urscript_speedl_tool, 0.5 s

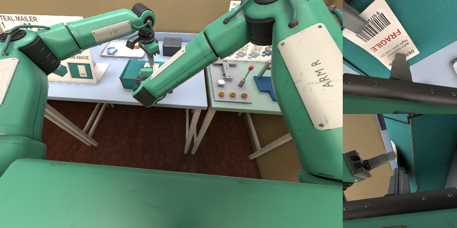R -107 382 504, -9 30 95, -4 95 -30, 0. L -104 387 598, 1 99 12, -62 -9 78, 0. Base. Camera 477, 0 82 57, 100 0 0

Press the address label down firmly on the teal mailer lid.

speedl(in_tool([0.000, 0.000, 0.000, 0.00, 0.00, 0.00]), a=5) # right
rq_move(255) # right
speedl(in_tool([0.000, 0.000, 0.009, 0.00, 0.00, 0.00]), a=5) # left
rq_move(255) # left
set_base([0.000, 0.000, 0.000])
